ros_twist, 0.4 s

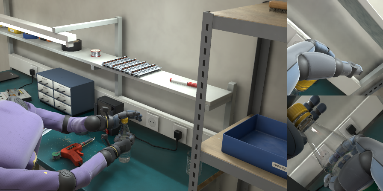R 607 303 110, -11 99 -6, 99 11 1, 22, tips 18 22 103, 26 60 105, 7 60 105. L 672 266 216, 95 -30 -6, -30 -95 0, 16, tips 53 -26 103, 26 -57 105, 7 -57 105. Camera 637 -1267 937, 3 93 -37, 100 -3 3

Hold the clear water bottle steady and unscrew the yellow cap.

right_twist: {linear: {x: 0.000, y: 0.000, z: 0.000}, angular: {x: 0.00, y: 0.00, z: 0.00}}
right_gripper: {position: 0.007}
right_thumb: {thumb_x: -0.004, thumb_y: -0.002, thumb_z: 0.000}
right_index: {index_x: 0.000, index_y: 0.000, index_z: 0.000}
right_middle: {middle_x: 0.000, middle_y: 0.000, middle_z: 0.000}
left_twist: {linear: {x: 0.000, y: 0.000, z: 0.000}, angular: {x: 0.00, y: 0.00, z: 0.00}}
left_gripper: {position: 0.083}
left_thumb: {thumb_x: -0.020, thumb_y: 0.022, thumb_z: -0.009}
left_index: {index_x: 0.000, index_y: 0.000, index_z: 0.000}
left_middle: {middle_x: 0.000, middle_y: 0.000, middle_z: 0.000}
